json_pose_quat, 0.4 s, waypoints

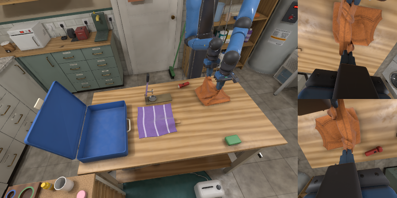R 438 -170 165, 12 0 -99, -1 -100 0, 3. L 573 -160 165, 0 0 -100, 1 100 0, 4. Base. Camera 1164 -652 837, -66 2 -75, 13 99 -8
{"right": {"position": [0.438, -0.170, 0.165], "rotation": [0.001, -0.998, 0.003, -0.060], "gripper": 0.003}, "left": {"position": [0.573, -0.160, 0.165], "rotation": [0.001, 0.003, 1.000, 0.002], "gripper": 0.004}, "base": [0.000, 0.000, 0.000]}

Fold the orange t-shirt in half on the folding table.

{"right": {"position": [0.437, -0.159, 0.160], "rotation": [-0.007, -0.998, 0.002, -0.070]}, "left": {"position": [0.573, -0.148, 0.160], "rotation": [0.000, 0.003, 1.000, -0.008], "gripper": 0.001}}
